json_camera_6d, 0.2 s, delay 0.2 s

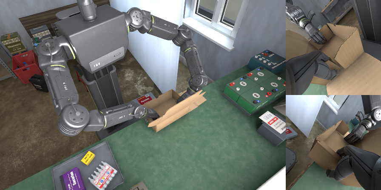R 40 143 971, 2 68 73, 85 -40 35, 31, tips 13 21 104, 18 63 105, 3 64 105, -11 67 102, -23 62 92. L 236 70 1027, 7 65 75, 87 -42 28, 0, tips 14 -34 104, 17 -44 105, 1 -42 105, -10 -41 101, -23 -41 91. Base. Camera 1616, -8 -65 -75
{"right": {"position": [0.040, 0.143, 0.971], "rotation": [-0.527, -0.614, 0.587, 0.850, -0.397, 0.348], "gripper": 0.031, "thumb": [0.013, 0.021, 0.104], "index": [0.018, 0.063, 0.105], "middle": [0.003, 0.064, 0.105], "ring": [-0.011, 0.067, 0.102], "little": [-0.023, 0.062, 0.092]}, "left": {"position": [0.236, 0.070, 1.027], "rotation": [-0.494, -0.633, 0.596, 0.866, -0.416, 0.277], "gripper": 0.000, "thumb": [0.014, -0.034, 0.104], "index": [0.017, -0.044, 0.105], "middle": [0.001, -0.042, 0.105], "ring": [-0.010, -0.041, 0.101], "little": [-0.023, -0.041, 0.091]}, "base": [0.000, 0.000, 0.000]}

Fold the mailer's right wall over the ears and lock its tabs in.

{"right": {"position": [0.035, 0.146, 0.970], "rotation": [-0.527, -0.616, 0.585, 0.849, -0.414, 0.329], "gripper": 0.018, "thumb": [0.013, 0.028, 0.103], "index": [0.018, 0.056, 0.104], "middle": [0.003, 0.059, 0.105], "ring": [-0.011, 0.066, 0.102], "little": [-0.023, 0.059, 0.092]}, "left": {"position": [0.236, 0.070, 1.027], "rotation": [-0.495, -0.632, 0.596, 0.866, -0.418, 0.276], "gripper": 0.000, "thumb": [0.017, -0.066, 0.085], "index": [0.016, -0.027, 0.096], "middle": [0.004, -0.032, 0.100], "ring": [-0.010, -0.042, 0.100], "little": [-0.023, -0.041, 0.091]}, "base": [0.000, 0.000, -0.001]}
